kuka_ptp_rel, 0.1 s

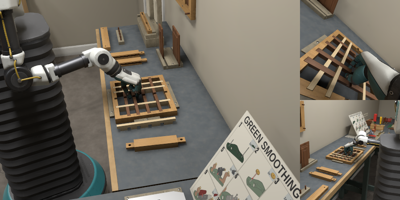R joints -10 12 107 -4 -60 22, 398 -324 19, 3 -5 -100, 96 -27 4, 7, tips 15 32 124, 16 62 125, 7 45 63, -10 43 56, -22 40 53. Torso joints 443. Base. Camera -5 -1480 797, 32 77 -55, 91 -41 -5

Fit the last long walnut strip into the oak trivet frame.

GRIP(10.8)
SET_middle({middle_x 0.0, middle_y 0.0, middle_z -1.5})
SET_ring({ring_x 0.1, ring_y 0.7, ring_z -1.5})
